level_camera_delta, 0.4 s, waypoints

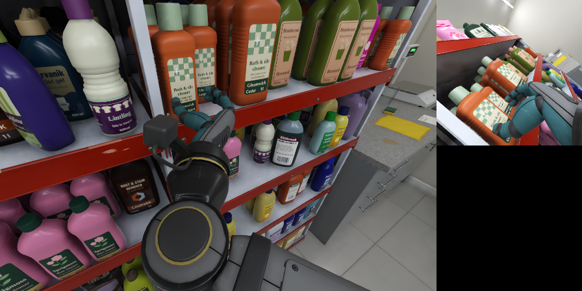R -39 116 284, -55 -17 81, 83 0 56, 45, tips 13 11 104, 20 68 106, 5 68 105. Base. Head 23 36. Camera 1573, 0 59 80, 100 0 0

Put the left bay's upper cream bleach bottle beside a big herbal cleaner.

R397413479502481502500t500500500i500501499m500500500 B500500500
